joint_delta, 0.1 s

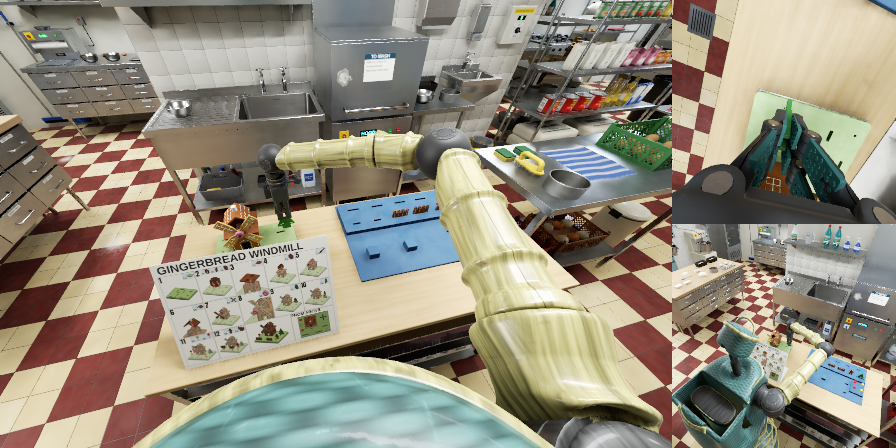R joints 95 14 74 81 97 77 -35, 811 93 955, 0 -1 -100, -98 -17 1, 6. Torso joints 715. Base. Head -8 45. Camera 131 -10 1565, 70 -10 -71, -14 -99 0

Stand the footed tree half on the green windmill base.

R496481501490499495509494 B500500500 E500500
